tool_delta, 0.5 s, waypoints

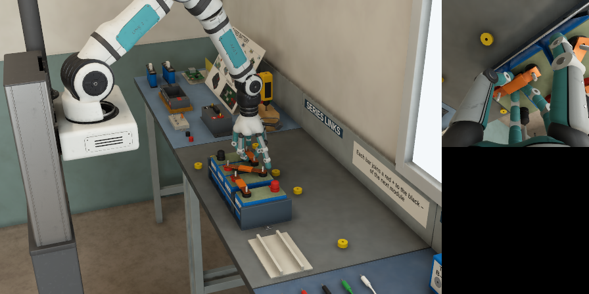R 67 905 1770, 0 100 0, -95 0 -31, 21, tips 0 -20 147, 90 -29 145, 11 14 146, -11 14 146, -89 -29 145. Base. Camera 1858, -1 44 90, 100 3 0

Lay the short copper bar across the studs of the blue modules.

R500500502500500500506t500496500i500500500m503503500r497503500l500500500
